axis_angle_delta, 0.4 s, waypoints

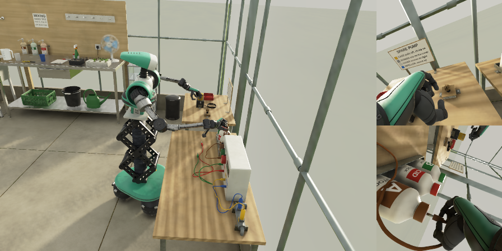R 723 -289 213, 94 2 -35, -2 100 0, 1, tips 17 36 105, 18 59 108, 6 45 62, -10 44 55, -22 42 50. L 473 286 204, 28 -25 -93, -93 -30 -20, 14, tips 18 -26 106, 17 -67 108, 7 -43 74, -10 -40 66, -22 -39 59. Base. Camera 465 -2036 1111, -3 89 -45, 100 5 5

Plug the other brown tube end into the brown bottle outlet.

right position: 0.1 -0.1 0.2; rotation: -0.52 0.85 0.12 0.3; gripper: 0.0; thumb: 0.3 2.2 -1.4; index: 0.5 -2.3 -1.6; middle: 0.0 0.0 0.1; ring: 0.0 0.0 0.0; little: 0.0 -0.1 0.1
left position: 0.1 0.0 0.0; thumb: 0.0 0.0 0.0; index: 0.0 0.0 0.0; middle: 0.0 0.0 0.0; ring: 0.0 0.0 0.0; little: 0.0 0.0 0.0
base: 0.0 0.0 0.0
